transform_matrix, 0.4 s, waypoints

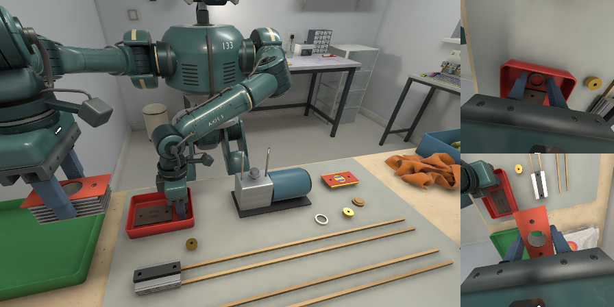R 586 -279 1042, 0 2 -100, 100 0 0, 49. L 444 -139 826, 1 1 -100, 100 0 1, 40. Base. Camera 869 -106 1279, -81 19 -56, 23 97 0
right matrix: 0.000 1.000 0.001 0.586 1.000 0.000 0.022 -0.279 0.022 0.001 -1.000 1.042; gripper: 0.049
left matrix: 0.005 1.000 0.009 0.444 1.000 -0.005 0.013 -0.139 0.013 0.009 -1.000 0.826; gripper: 0.040
base: 0.000 0.000 0.000

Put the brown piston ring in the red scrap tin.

right matrix: -0.001 1.000 0.002 0.586 1.000 0.000 0.022 -0.279 0.022 0.002 -1.000 1.044; gripper: 0.034
left matrix: 0.166 0.986 0.009 0.445 0.986 -0.166 0.003 -0.130 0.004 0.008 -1.000 0.938; gripper: 0.052
